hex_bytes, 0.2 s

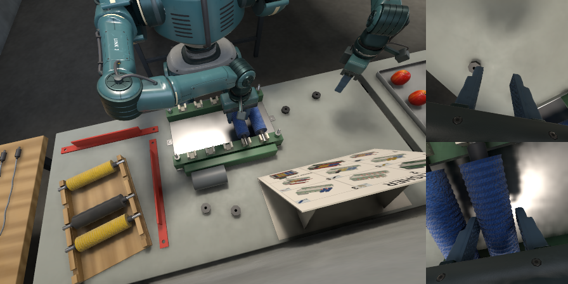R 49 610 412, 0 100 0, -97 0 -23, 50. L 387 525 472, 0 100 0, -60 0 -80, 38. Base. Camera 1491, -6 89 46, 100 7 0

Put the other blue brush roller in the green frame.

8008008008008008007AB800800800800800800A73800800800
